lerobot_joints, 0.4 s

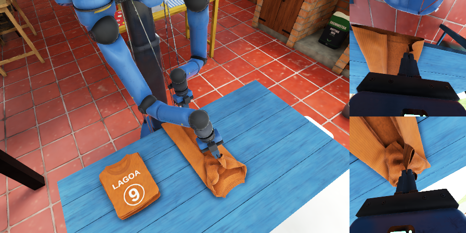R joints -19 20 98 6 -96 35, 582 -20 885, 32 21 -92, 21 94 29, 2. L joints -55 -14 132 -12 -111 51, 272 23 838, 22 3 -97, -3 100 3, 2. Torso joints 638. Base. Camera 863 -331 1676, -56 27 -79, 51 86 -7
{"right_j1.pos": -18.8, "right_j2.pos": 20.0, "right_j3.pos": 98.2, "right_j4.pos": 5.9, "right_j5.pos": -96.5, "right_j6.pos": 35.4, "right_grip.pos": 2, "left_j1.pos": -54.6, "left_j2.pos": -14.2, "left_j3.pos": 131.8, "left_j4.pos": -12.5, "left_j5.pos": -111.1, "left_j6.pos": 51.3, "left_grip.pos": 2, "t1.pos": 638.1, "forward.pos": 0.0, "left.pos": 0.0, "turn_left.pos": 0.0}

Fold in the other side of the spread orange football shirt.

{"right_j1.pos": -14.3, "right_j2.pos": 18.8, "right_j3.pos": 94.7, "right_j4.pos": 11.3, "right_j5.pos": -94.0, "right_j6.pos": 38.7, "right_grip.pos": 0, "left_j1.pos": -56.0, "left_j2.pos": -12.8, "left_j3.pos": 128.4, "left_j4.pos": -12.8, "left_j5.pos": -110.7, "left_j6.pos": 52.6, "left_grip.pos": 0, "t1.pos": 638.1, "forward.pos": -0.1, "left.pos": 0.0, "turn_left.pos": 0.0}
